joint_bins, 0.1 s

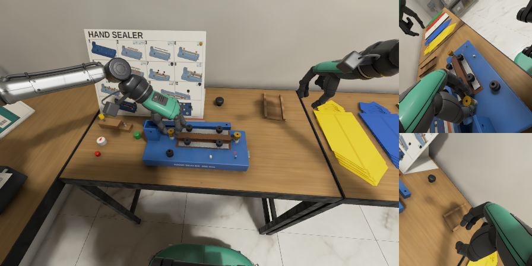R joints 119 72 -113 109 82 -49 21, 547 -274 174, 0 0 -100, 94 33 0, 31, tips 15 24 124, 23 69 125, 6 70 125, -10 40 66, -21 39 60. L joints 91 54 -95 99 115 -56 -59, 477 129 80, 0 0 -100, 3 100 0, 17, tips 15 -30 125, 24 -62 126, 6 -62 126, -10 -40 66, -21 -39 60. Torso joints 214. Base. Head 4 43. Camera 150 7 496, 61 6 -79, 8 -100 -1

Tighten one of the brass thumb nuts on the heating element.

128 128 128 129 127 128 129 83 128 128 128 128 128 128 128 128 128 128 128 128 128 128 128 126 117 132 114 133 105 96 2 128 122 127 127 131 127 128 130 127 128 128 128 128 128 127 128 128 128 128 128 128
